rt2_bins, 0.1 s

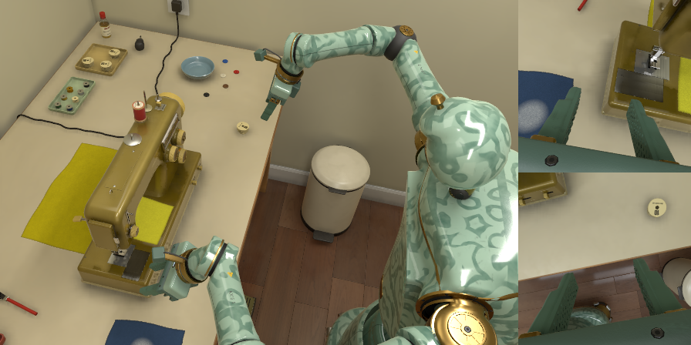R 533 -365 226, 31 1 -95, 1 -100 -1, 60. L 680 159 141, 71 0 -70, 1 -100 1, 50. Camera 409 609 1093, 9 -65 -76, -97 -21 7

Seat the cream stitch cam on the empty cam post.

0 133 117 114 127 117 128 116 123 130 132 130 127 128 140
